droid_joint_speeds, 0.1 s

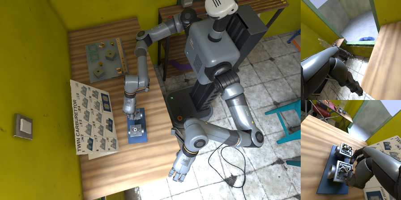R joints 67 22 -60 93 58 -65 21, 559 160 114, 0 1 -100, 52 85 0, 12, tips 17 26 107, 26 66 109, 6 44 75, -13 41 67. L joints -15 71 34 130 51 -103 65, 424 509 238, 1 0 -100, -64 -77 0, 96, tips 17 13 122, 29 -106 123, 6 -107 125, -18 -107 121. Torso joints 605. Base. Camera 523 502 1064, -8 -38 -92, -96 29 -3

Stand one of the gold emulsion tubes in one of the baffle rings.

[-0.26, 0.49, 0.16, 0.50, 0.06, -0.08, -0.05, 0.88, 0.000, 0.000, 0.000, 0.000, 0.000, 0.000, 0.000, 0.000, 0.000, 0.000, 0.000, 0.000, 0.00, 0.00, -0.01, -0.01, 0.00, 0.00, 0.00, 0.00, 0.000, 0.000, 0.000, 0.000, 0.000, 0.000, 0.000, 0.000, 0.000, 0.000, 0.000, 0.000, -0.001, 0.000, 0.000, 0.00]
